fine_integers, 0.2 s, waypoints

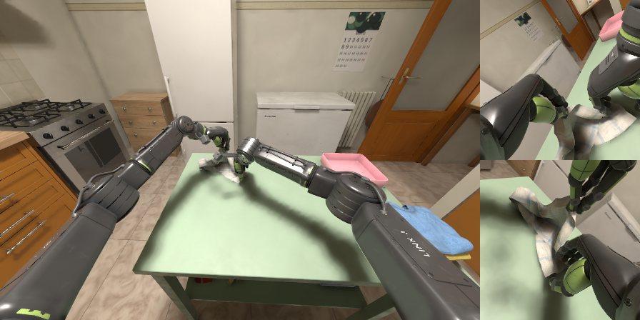R 648 20 846, 3 1 -100, 98 20 3, 43, tips 13 18 123, 22 78 127, 4 75 126, -13 75 122, -27 77 109. L 723 82 932, 24 -26 -93, -64 68 -36, 0, tips 15 -39 125, 22 -51 126, 7 -50 126, -13 -47 122, -28 -49 109. Base. Camera 112 3 1308, 81 2 -58, 2 -100 0
64768,2042,84641,19777,24202,318,4296,1346,1832,12344,2231,7778,12747,352,7478,12596,-1265,7468,12169,-2716,7678,10902,72339,8157,93235,-10845,27623,-5103,0,1537,-3909,12534,2165,-5108,12589,671,-5015,12555,-1256,-4668,12171,-2762,-4892,10901,0,0,0

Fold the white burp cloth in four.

64883,2177,84401,19777,24205,316,4161,1382,1856,12371,2178,7516,12630,283,7436,12630,-1283,7477,12165,-2707,7687,10898,72607,7842,93725,-10819,27567,-5193,50,2082,-8294,9972,1854,-2649,11294,485,-3818,11918,-1256,-4661,12171,-2705,-4923,10892,-2,-12,0
